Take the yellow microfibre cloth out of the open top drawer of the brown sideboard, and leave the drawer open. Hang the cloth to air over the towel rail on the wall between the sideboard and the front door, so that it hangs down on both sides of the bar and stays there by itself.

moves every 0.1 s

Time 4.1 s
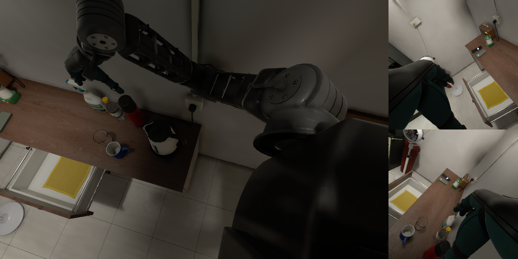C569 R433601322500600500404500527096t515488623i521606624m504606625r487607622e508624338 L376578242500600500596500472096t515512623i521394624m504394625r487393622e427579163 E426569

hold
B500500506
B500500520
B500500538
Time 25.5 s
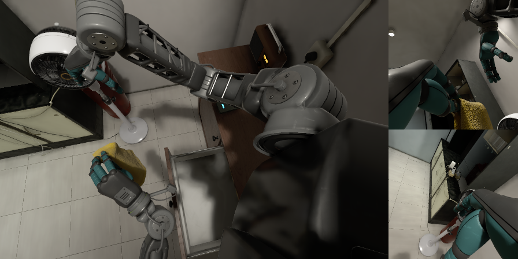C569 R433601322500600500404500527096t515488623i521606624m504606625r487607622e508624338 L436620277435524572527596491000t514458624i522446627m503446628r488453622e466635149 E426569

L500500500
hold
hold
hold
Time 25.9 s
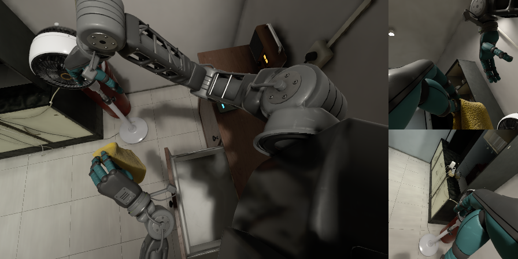C569 R433601322500600500404500527096t515488623i521606624m504606625r487607622e508624338 L437620277435525572527596491000t514458624i522446627m503446628r488453622e466635149 E426569

hold
hold
B499502505
B497505513
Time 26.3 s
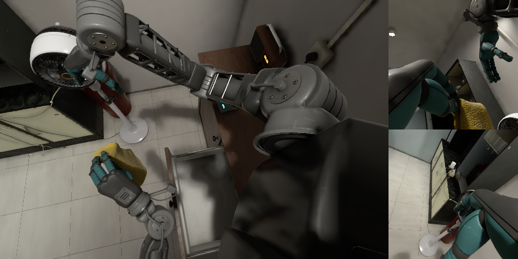C569 R433601322500600500404499527096t515488623i521606624m504606625r487607622e509624338 L437620277435524572527596492000t514458624i522446627m503446628r488453622e466635149 E426569

B495509523
B493513532
B491518541
B490522550
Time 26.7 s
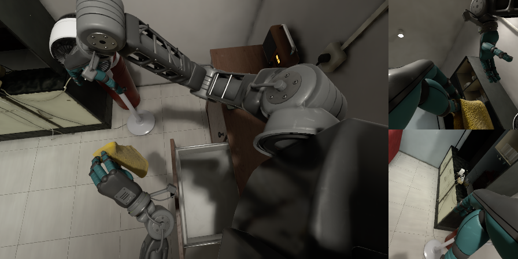C569 R433601322500600500404500527096t515488623i521606624m504606625r487607622e510624339 L437620277435525572527596491000t513458624i522446627m503446628r488453622e464635151 E426569

B489526558
B489530565
B489534571
B490538577
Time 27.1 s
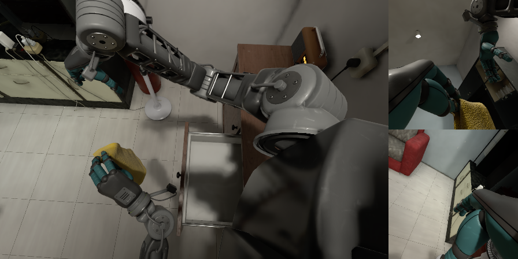C569 R433601322500600500404500527096t515488623i521606624m504606625r487607622e511624340 L436620277435525572527596491000t513458624i522446627m503446628r488453622e464635153 E426569

B491541581
B493543584
B495544586
B498545587
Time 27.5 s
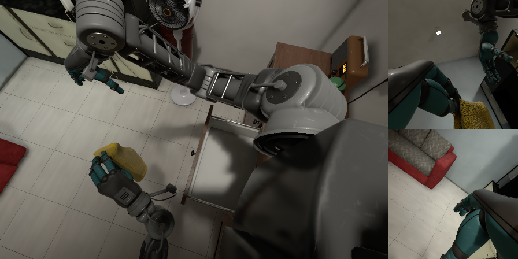C569 R433601322500600500404500527096t515488623i521606624m504606625r487607622e512624340 L437620277435525572527596491000t513458624i522446626m503446628r488453622e464635153 E426569

B501546586
B504545585
B507543583
B509539579
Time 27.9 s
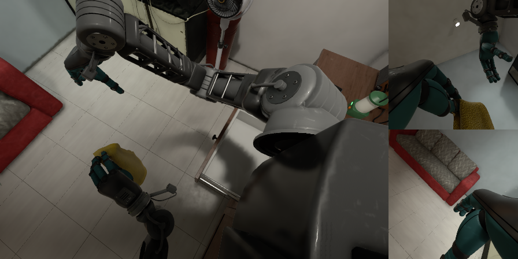C569 R433601322500600500404500527096t515488623i521606624m504606625r487607622e512624340 L437620277435525572527596491000t513458624i522446626m503446628r488453622e465635153 E426569

B510536574
B510533569
B511529563
B511524555
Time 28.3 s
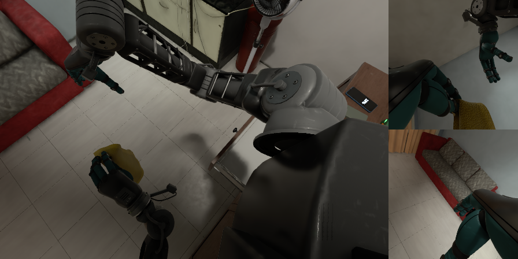C569 R433601322500600500404500527096t515488623i521606624m504606625r487607622e511624339 L437620277435525572527596491000t513458624i522446626m503446628r488453622e465635151 E426569

B510519547
B509515538
B507512529
B505508520
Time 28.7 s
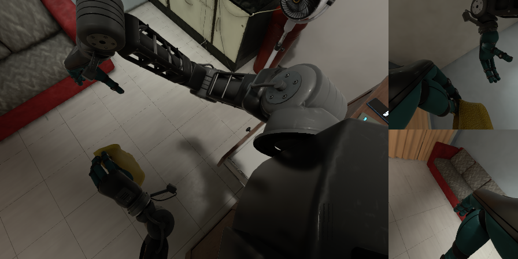C569 R433601322500600500404500527096t515488623i521606624m504606625r487607622e508624338 L436620277435524572527596491000t512458624i522446626m503446628r488453622e466635149 E426569

B502504510
hold
hold
hold
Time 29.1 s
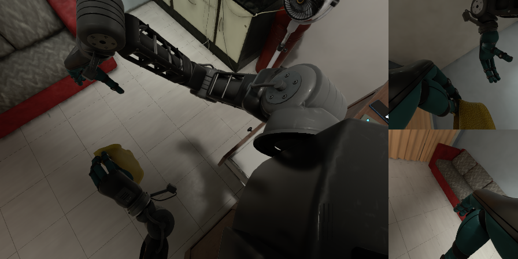C569 R433601322500600500404500527096t515488623i521606624m504606625r487607622e508624338 L437620277435525572527596491000t512458624i522446626m503446628r488453622e466635149 E426569

L499500500
hold
hold
hold
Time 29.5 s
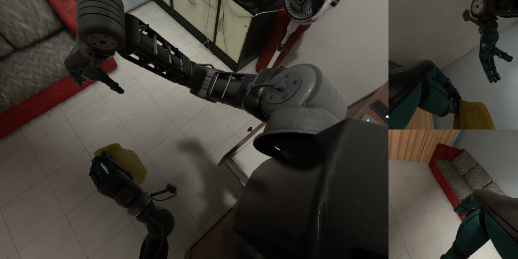C569 R433601322500600500404500527096t515488623i521606624m504606625r487607622e508624338 L436620277435524572527596491000t512458624i522446626m503446628r488453622e466635149 E426569

hold
E502499
E513497
E532492
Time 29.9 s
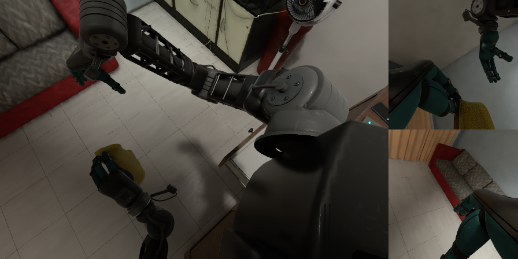C568 R435601324500600500404500530096t515488623i521606624m504606625r487607622e510624337 L437620278436525573526596491000t512458624i522446626m503446628r488453622e464635150 E427568

E556485
E582478
E607471
E630465
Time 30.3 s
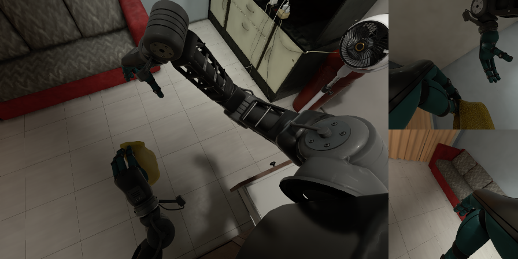C563 R467602338500600500420500560096t515488623i521606624m504606625r487607622e543625325 L454621294464524590522596483000t512458624i522446626m503446628r488453622e437636164 E446563

E650459
E666455
E678452
E686450
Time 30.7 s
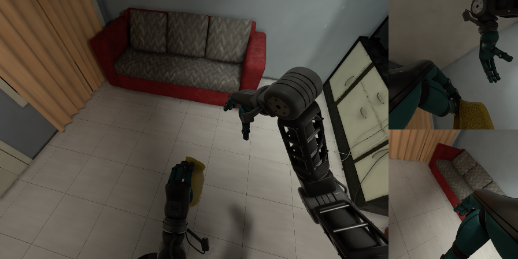C552 R538605330500600500475500597096t515488623i521606624m504606625r487607622e589628273 L501624304529525592506596473000t512458624i522446626m503446628r488453622e405639215 E485553

E689449
E688449
E682451
E672454
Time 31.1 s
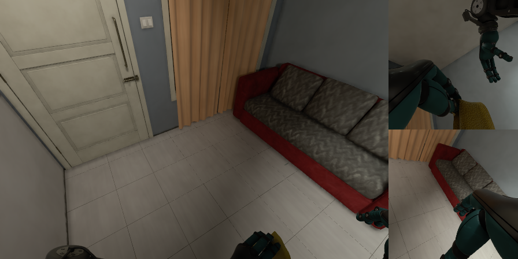C540 R594609271500600500551500586096t515488623i521606624m504606625r487607622e590632194 L549628278586524545485596476000t512458624i522446626m503446628r488453622e418643282 E530541

E658457
E641462
E620468
E596474
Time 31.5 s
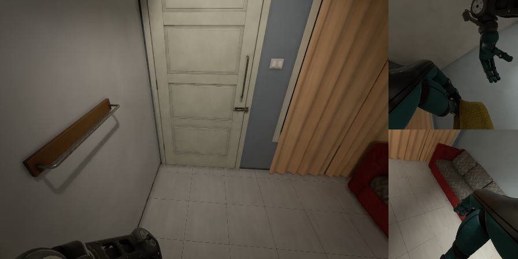C531 R600612209500600500590500544096t515488623i521606624m504606625r487607622e554635147 L567631240596525491474596489000t512458624i522446626m503446628r488453622e459646315 E563532

E569482
E541489
hold
hold
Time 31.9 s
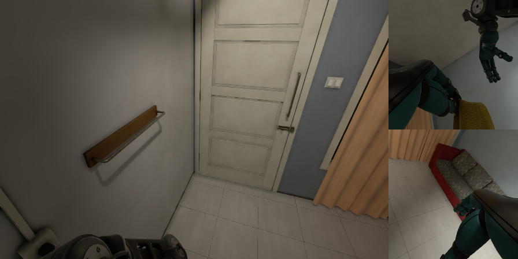C529 R595613190500600500596500527096t515488623i521606624m504606625r487607622e538636137 L568632226593525473473596493000t512458624i522446626m503446628r488453622e476647320 E574529

hold
hold
hold
hold
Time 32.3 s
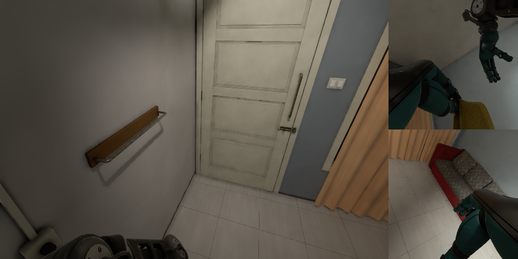C529 R594613189500600500596500526096t515488623i521606624m504606625r487607622e538636137 L568632226593525472473596494000t512458624i522446626m503446628r488453622e476647320 E574529

hold
hold
hold
hold
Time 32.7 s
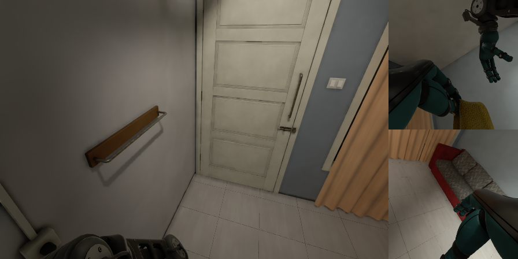C529 R594613189500600500596500526096t515488623i521606624m504606625r487607622e538636137 L568632226593524472473596494000t512458624i522446626m503446628r488453622e476647320 E574529

hold
hold
hold
hold
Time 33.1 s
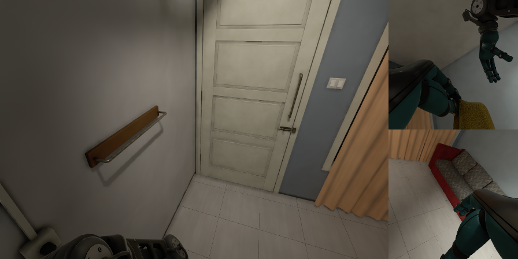C529 R594613189500600500596500526096t515488623i521606624m504606625r487607622e538636137 L568632226593525472473596494000t512458624i522446626m503446628r488453622e476647320 E574529

hold
hold
hold
hold
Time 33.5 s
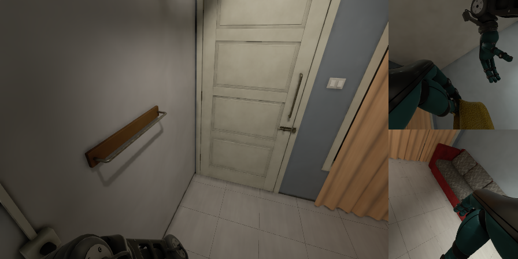C529 R594613189500600500596500526096t515488623i521606624m504606625r487607622e538636137 L568632226593525472473596494000t512458624i522446626m503446628r488453622e476647320 E574529

hold
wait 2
L500496503500498500500
L499491507500496499500
L499482514500493498500
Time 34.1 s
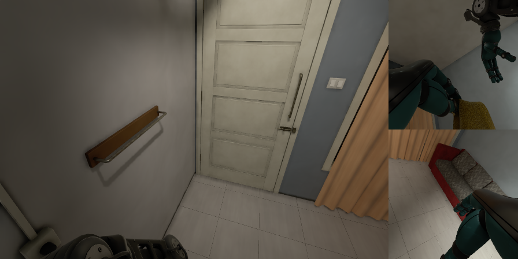C529 R594613189500600500596500526096t515488623i521606624m504606625r487607622e538636137 L568630227594524475473596493000t512458624i522446626m503446628r488453622e476647320 E574529

L499473520501489497500
L499464527501485496500
L498458531500483495500e501500499
L498455533500482494500
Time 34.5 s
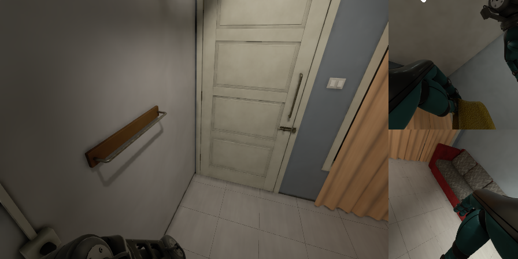C529 R594613189500600500596500526096t515488623i521606624m504606625r487607622e538636137 L567617238598519493480597489000t512458624i522447626m503446628r488453622e475648320 E574529

L499454534501481494500
L499454534501481494500
L499454534500481494500e512499494
L499454534500481494500e516497494
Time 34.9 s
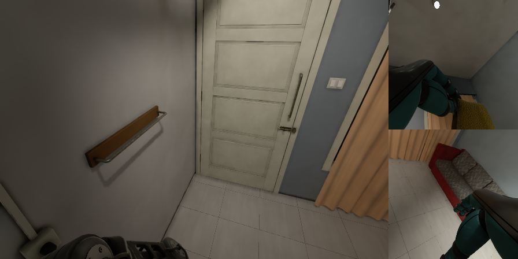C529 R594613189500600500596500526096t515488623i521606624m504606625r487607622e538636137 L567598253598511519491599486000t512458624i522447626m503445628r488453622e478648318 E574529

L500454534501481495500
L500454534501481495500
L499455534501481495500
L498455535501481494500e522491495
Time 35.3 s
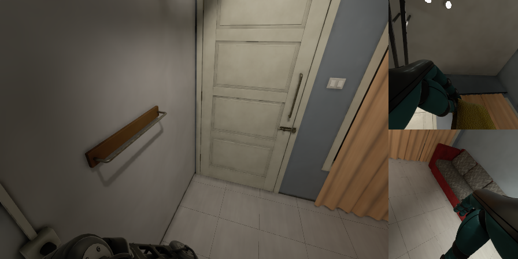C529 R594613189501600500596500526096t515488623i521606624m504606625r487607622e538636137 L567579269590504544502599487000t512458624i522447626m503445628r488453622e485646315 E574529

L497456536501481494500e523488498
L496458538501481495500e522487500
L493459539500481496500e520487501
L491461540501481496500e517485504
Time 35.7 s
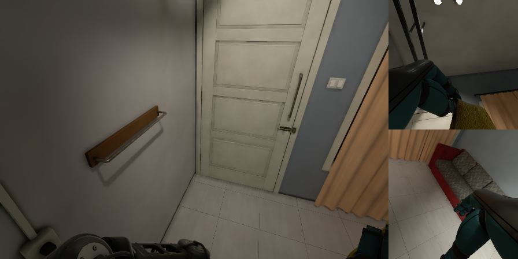C529 R594613189501600500596500526096t515488623i521606624m504606625r487607622e538636137 L564561285575498566512599490000t512458624i522447626m503445629r488453622e494641315 E574529

L489462541501480496500e515484507
L486465542501480497500e512484510
L484467543501480497500e509484513
L481470545501480498500e504485516
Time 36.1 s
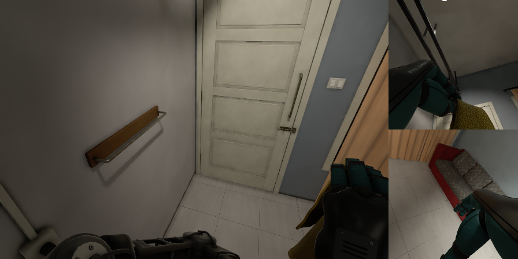C529 R594613189501600500596499526096t515488623i521606624m504606625r487607622e538636137 L558546303554494584518598495000t511457624i522447626m503445629r488453622e499634319 E574529

L479472545501480498500e501485518
L477475546501481499500
L476478546501481499500
L474480546501482500500
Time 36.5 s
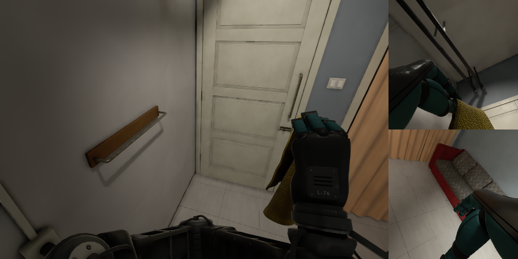C529 R594614189501600500596499526096t515488623i521606624m504606625r487607622e538636137 L548536323529492596521598502000t511457624i522447626m503445629r488453622e498629326 E574529

L472482546501482500500e486489524
L470485546500482501500e482489526
L468487546500482501500e479491525
L467490546500483501500e474493524
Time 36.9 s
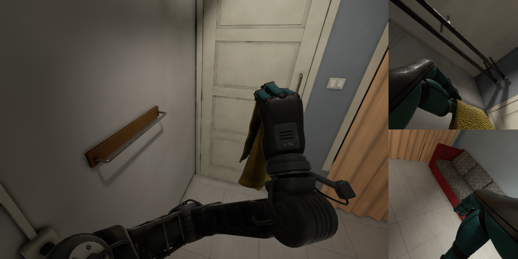C528 R594613189501600500596499526096t515488623i521606624m504606625r487607622e538636137 L535529342504492600518598508000t511457624i522447626m503444629r488453622e491625336 E574529

L466493545500484501500e470494524
L464495545500484502500
L463496545500484502500
L463497544500485503500m503520489
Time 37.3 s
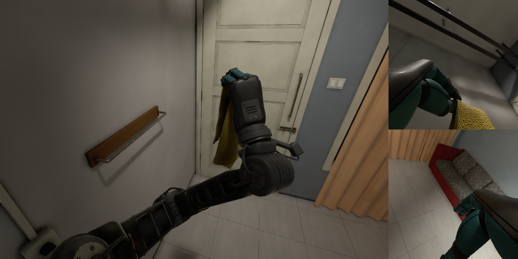C529 R594613189500600500596500526096t515488623i521606624m504606625r487607622e538636137 L520527361481491598514598512000t511457624i522447626m503444629r488453622e478623345 E574529

L463499544499485503500
L463500544499485503500e462495513
L463500544499485502500
L462499544500485502500
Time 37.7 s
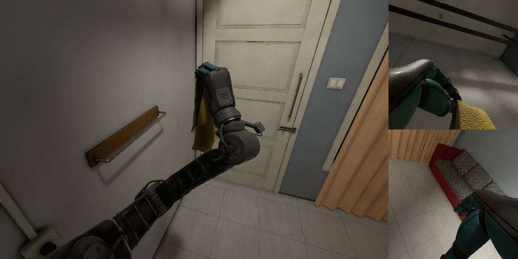C529 R594613189500600500596500526096t515488623i521606624m504606625r487607622e538636137 L504526379462491592507599513000t510457624i522447626m502444629r488453622e463621351 E574529

L462499544500485502500
L462500544499485503500
L463500545499485503500e478499502
L463500545499486503500e480497502
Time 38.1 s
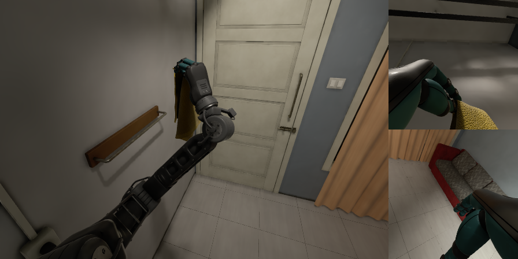C529 R594613189500600500596500526096t515488623i521606624m504606625r487607622e538636137 L488526397443489582500599513000t510457624i522447626m502444629r488453622e452621352 E574529

L462499545499486502500e484496502
L461499545500485502500e487495502
L462500545500485503500e489492504
L462500545499485503500e490489505
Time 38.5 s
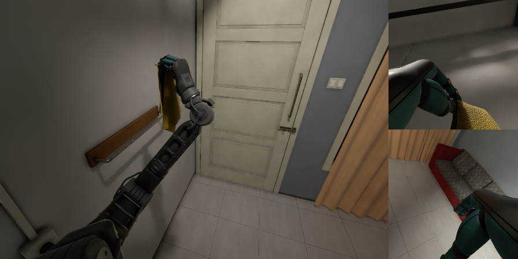C529 R594613189500600500596499526096t515488623i521606624m504606625r487607622e538636137 L471526416428487568494599512000t510457624i522447626m502444629r488453622e446619353 E574529

L462499545499486503500e492485507
L461500545499486503500e493483508
L461500545500486503500e493479509
L459500543500487502500
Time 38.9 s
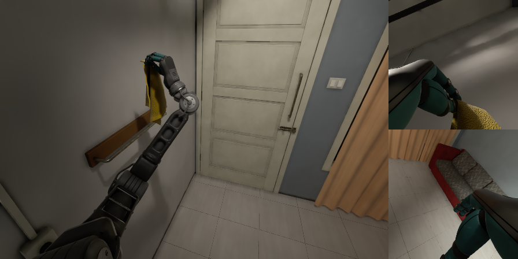C529 R594613189500600500596500526096t515488623i521606624m504606625r487607622e538636137 L455526434416484552487599509000t510456624i522447626m502444629r488453622e443612356 E574529

L456501540500489502500
L453503535499492501500
L452504529499494501500
L455504522
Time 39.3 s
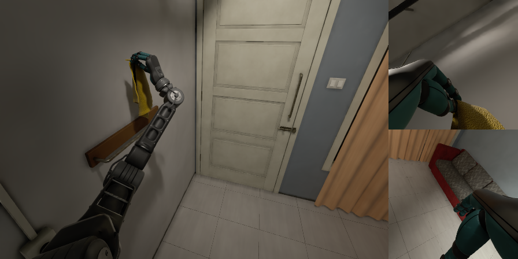C529 R594613189500600500596500526096t515488623i521606624m504606625r487607622e538636137 L436527448410483541484598507000t510456624i522447626m502444629r488453622e440604358 E574529

L461504516
L473504510
L483503505
L492501502
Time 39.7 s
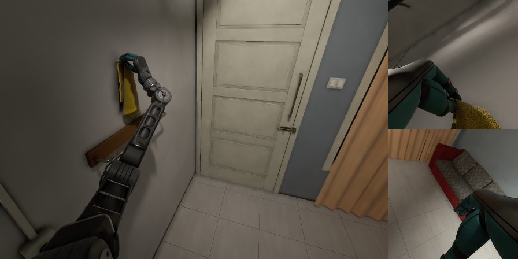C529 R594613189500600500596500526096t515488623i521606624m504606625r487607622e538636137 L424528453410483540484598507000t510456624i522447626m502444629r488453622e438604358 E574529

hold
hold
L501500500
hold
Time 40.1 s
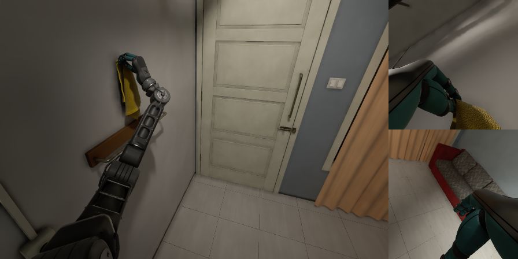C529 R594613189500600500596500526096t515488623i521606624m504606625r487607622e538636137 L423528453410483540484598507000t510456624i522447626m502444629r488453622e438604358 E574529

hold
hold
hold
hold
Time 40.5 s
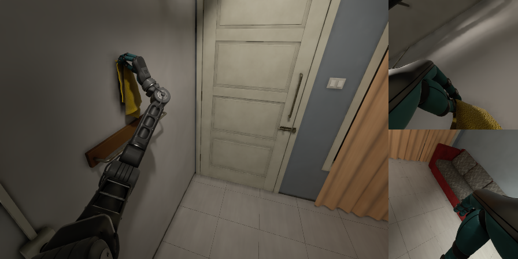C529 R594613189500600500596500526096t515488623i521606624m504606625r487607622e538636137 L423528453410483540484599507000t510456624i522447626m502444629r488453622e438604358 E574529

hold
hold
hold
hold
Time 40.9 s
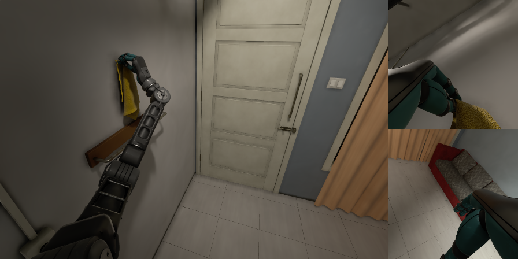C529 R594613189500600500596500526096t515488623i521606624m504606625r487607622e538636137 L423528453410483540484599507000t510456624i522447626m502444629r488453622e438604358 E574529

hold
L500503500
L500508500
L500516500
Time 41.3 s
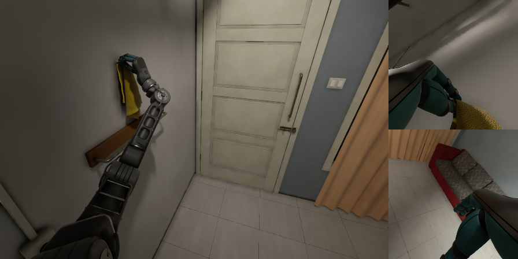C529 R594613189500600500596500526096t515488623i521606624m504606625r487607622e538636137 L423530453410483541484599507000t510456624i522447626m502444629r488453622e438605358 E574529

L500523500
L500532501
L500537500
L500539500
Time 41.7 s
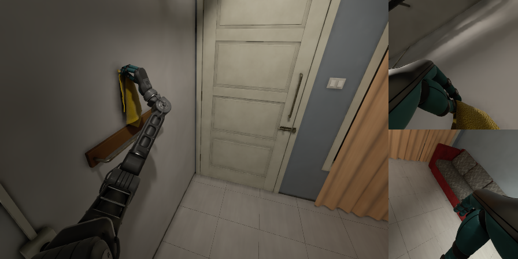C529 R594613189500600500596500526096t515488623i521606624m504606625r487607622e538636137 L423541453410483541484599507000t510456624i522447626m502444629r488453622e437612355 E574529

L500539500
L500539500
L501540500
L501540500499500497500
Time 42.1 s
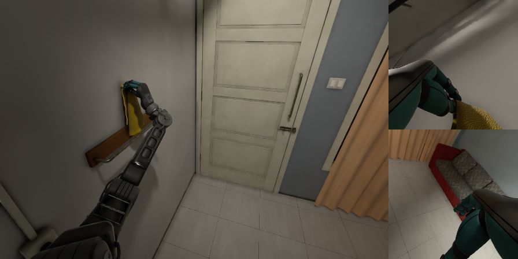C529 R594613189500600500596500526096t515488623i521606624m504606625r487607622e538636137 L423558453410483541484598507000t510456624i522447626m502444629r488453622e437619352 E574529

L501539500497500494500
L501537500495500490500
L502537500494499487500
L502537500494499485500
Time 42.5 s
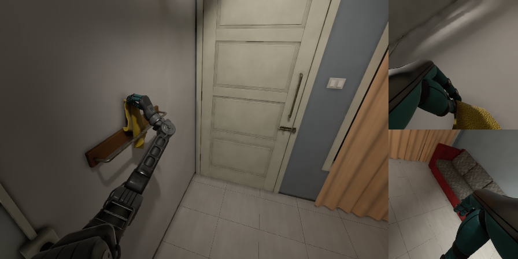C529 R594613189500600500596500526096t515488623i521606624m504606625r487607622e538636137 L423574453409497541497600501000t510456624i522447626m502444629r488453622e441625349 E574529

L503536500494500484500
L506532498493500483500
L510527496492501483500
L515519495492501483500
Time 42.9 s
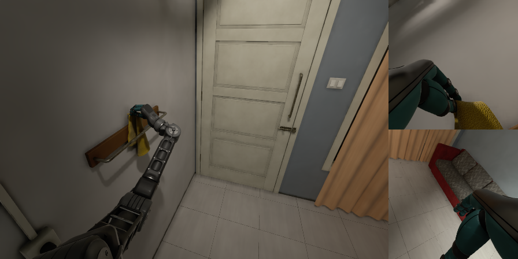C529 R594613189501600500596500526096t515488623i521606624m504606625r487607622e538636137 L426588452411521540519598491000t510457624i522447626m502444629r488453622e448629346 E574529

L519512493492501482500
L522507493492501482500
L524506492491502482500
L523507492491502483500
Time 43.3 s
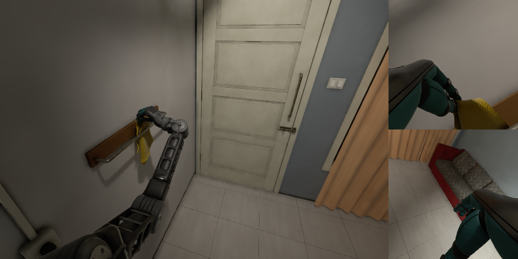C529 R594613189501600500596500526096t515488623i521606624m504606625r487607622e538636137 L435593449420547538543588480000t510457624i522447626m502444629r488453622e460630345 E574529

L522510492492502483500
L521515493493501484500
L519519494493501486500
L514522495494501489500
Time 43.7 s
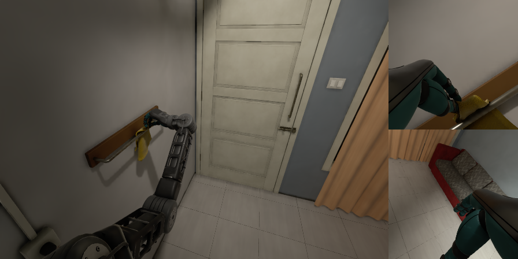C529 R594613189501600500596500526096t515488623i521606624m504606625r487607622e538636137 L444600446434567533560574470000t510457624i522448626m502445629r488453622e469629344 E574529

L509525497496501491500
L506527498497500494500
L505528499498500496500
L503527499498500496500
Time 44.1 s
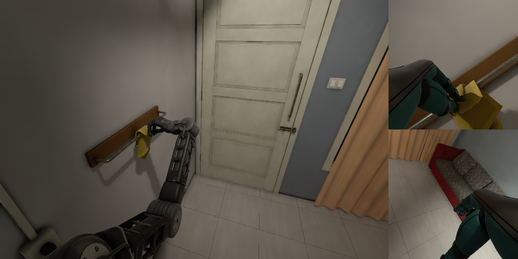C529 R594613189501600500596500526096t515488623i521606624m504606625r487607622e538636137 L448611445441575530567566466000t510457624i522448626m502445629r488453622e472631341 E574529

L503527499498500496500
L502523499498500497500
L502520500499500498500
L501514500
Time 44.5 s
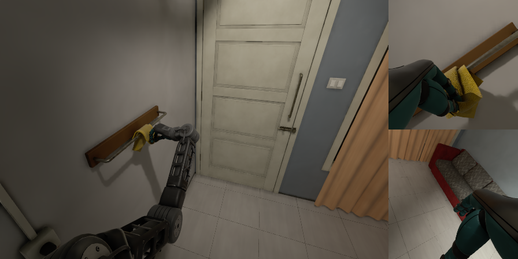C529 R594613189500600500596500526096t515488623i521606624m504606625r487607622e538636137 L449620444444578529569563464000t510457624i522448626m502445629r488453622e473633339 E574529

L501509500499500499500
hold
hold
hold
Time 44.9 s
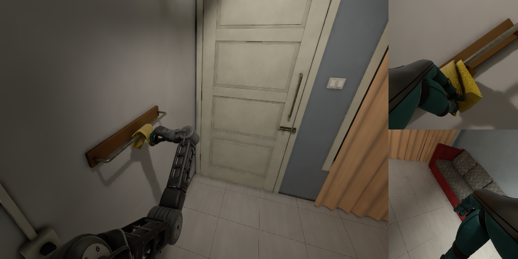C529 R594613189500600500596500526096t515488623i521606624m504606625r487607622e538636137 L449623444445579528570562464000t510457624i522448626m502445629r488453622e473634339 E574529

hold
hold
hold
hold
